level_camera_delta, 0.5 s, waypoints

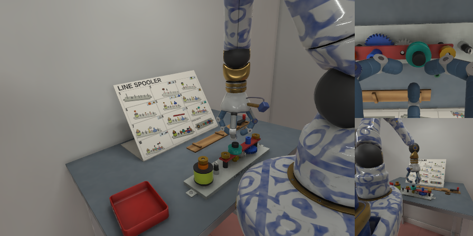R 165 288 575, 1 100 0, -99 1 -15, 33, tips 0 -25 133, 21 12 132, -21 12 132. Base. Camera 1185, -3 35 94, 100 8 0

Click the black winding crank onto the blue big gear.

R540496612501521500501t500499500i500501500m500501500 B500500500
